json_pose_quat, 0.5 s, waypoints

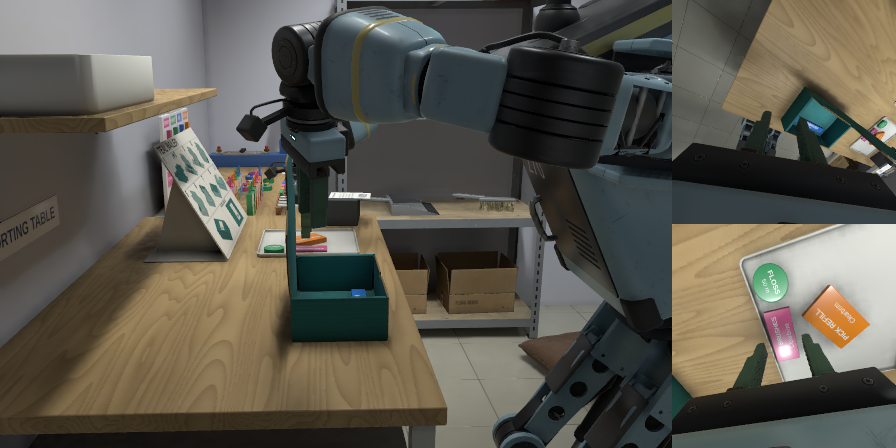R 527 -385 58, 1 1 -100, -3 -100 -1, 49. L 497 236 248, 1 -24 -97, 37 -90 23, 36. Base. Camera 476 1060 439, -1 -97 -25, -100 1 -1
{"right": {"position": [0.527, -0.385, 0.058], "rotation": [0.006, -1.000, 0.013, -0.004], "gripper": 0.049}, "left": {"position": [0.497, 0.236, 0.248], "rotation": [0.120, 0.975, 0.186, -0.017], "gripper": 0.036}, "base": [0.000, 0.000, 0.000]}

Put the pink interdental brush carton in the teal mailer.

{"right": {"position": [0.526, -0.386, 0.022], "rotation": [0.005, -1.000, 0.010, -0.005]}}
